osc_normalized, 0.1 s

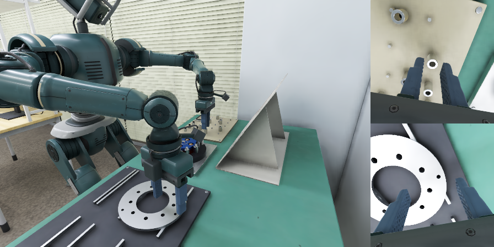R 576 -284 54, 0 0 -100, 97 -26 0, 65. L 467 200 41, 0 0 -100, 0 -100 0, 25. Base. Camera 780 -574 363, -44 82 -35, 89 46 -3

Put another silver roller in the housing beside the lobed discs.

[0.000, 0.000, 0.000, 0.000, 0.000, 0.000, -0.18, -0.002, 0.000, -0.020, 0.000, 0.000, 0.000, 0.55, 0.000, 0.000, 0.000]
